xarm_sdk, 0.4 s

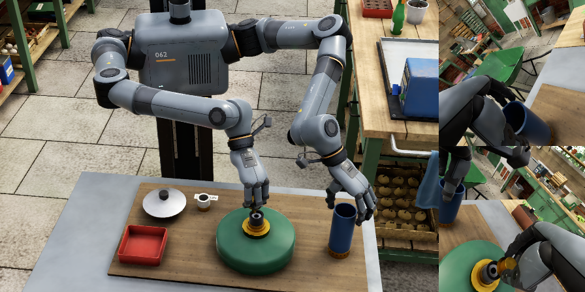R 650 136 185, 1 0 -100, 98 22 1, 17, tips 16 28 123, 25 62 125, 6 62 125, -13 55 121. L 695 358 157, 0 0 -100, -71 -70 0, 66, tips 17 -7 124, 27 -89 125, 6 -90 124, -16 -89 121. Base. Camera 1660 -72 1143, -79 9 -61, 12 99 -1
right.set_servo_cartesian([649.5, 135.7, 185.3, 179.6, 0.3, 102.6])
right.set_gripper_position(155)
right.move_thumb(15.8, 28.1, 123.4)
right.move_index(24.8, 61.9, 125.3)
right.move_middle(5.6, 62.2, 124.7)
right.move_ring(-13.3, 55.5, 121.3)
left.set_servo_cartesian([695.5, 358.4, 156.7, 179.9, -0.3, -45.5])
left.set_gripper_position(585)
left.move_thumb(16.9, -6.5, 123.7)
left.move_index(27.4, -88.6, 124.9)
left.move_middle(5.6, -89.7, 124.1)
left.move_ring(-16.3, -88.7, 121.3)
base.move(0.0, 0.0, 0.0)

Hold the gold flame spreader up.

right.set_servo_cartesian([663.1, 62.8, 206.1, 179.5, 0.0, 100.0])
right.set_gripper_position(23)
right.move_thumb(18.4, 45.9, 118.5)
right.move_index(23.8, 49.3, 121.3)
right.move_middle(5.6, 57.7, 123.0)
right.move_ring(-12.9, 55.4, 121.3)
left.set_servo_cartesian([685.4, 310.8, 192.3, 179.8, 0.0, -56.1])
left.set_gripper_position(587)
left.move_thumb(16.9, -5.1, 123.7)
left.move_index(27.4, -87.5, 124.9)
left.move_middle(5.6, -88.5, 125.0)
left.move_ring(-16.6, -88.8, 121.3)
